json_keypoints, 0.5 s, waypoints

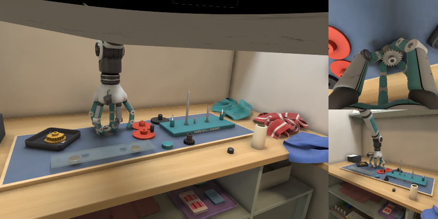R 641 299 31, 0 0 -100, 75 66 0, 34, tips 0 -13 147, 38 -12 147, 25 35 148, -11 15 148, -58 -19 147. Camera -28 181 289, 96 -8 -27, -7 -100 5
{"arm": {"points": [641.4, 299.1, 150.5, 621.1, 281.7, 30.5, 661.7, 317.2, 30.6], "thumb": [0.0, -13.3, 147.2], "index": [38.1, -12.2, 147.3], "middle": [24.7, 35.0, 147.6], "ring": [-11.2, 15.0, 148.4], "little": [-57.9, -19.0, 146.6]}}

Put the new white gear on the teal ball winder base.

{"arm": {"points": [645.5, 280.9, 198.3, 630.7, 268.2, 78.3, 660.1, 294.0, 78.3], "thumb": [0.0, -6.3, 144.2], "index": [32.2, -9.8, 145.4], "middle": [22.7, 29.0, 146.6], "ring": [-8.2, 13.0, 148.4], "little": [-57.6, -19.1, 146.1]}}
